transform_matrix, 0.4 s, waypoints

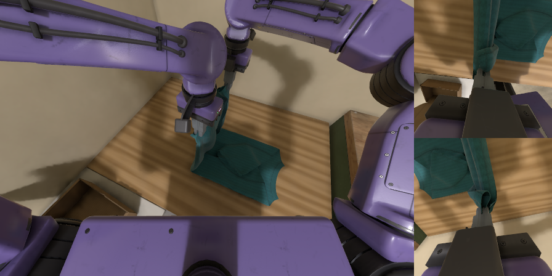R 551 -77 285, 1 3 -100, 45 89 3, 3. L 352 20 281, 2 3 -100, -48 -88 -4, 4. Base. Head 0 58. Camera 119 0 608, 53 0 -85, 0 -100 0
right matrix: -0.892 0.451 0.013 0.551 0.451 0.892 0.028 -0.077 0.001 0.030 -1.000 0.285; gripper: 0.003
left matrix: 0.877 -0.480 0.016 0.352 -0.481 -0.876 0.031 0.020 -0.001 -0.035 -0.999 0.281; gripper: 0.004
base: 0.000 0.000 0.000
head: 0.001 1.011

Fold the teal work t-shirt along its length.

right matrix: -0.925 0.380 0.018 0.555 0.380 0.924 0.028 -0.034 -0.006 0.033 -0.999 0.286; gripper: 0.000
left matrix: 0.911 -0.413 0.011 0.350 -0.413 -0.910 0.031 0.048 -0.003 -0.033 -0.999 0.281; gripper: 0.000
base: 0.000 0.000 -0.058
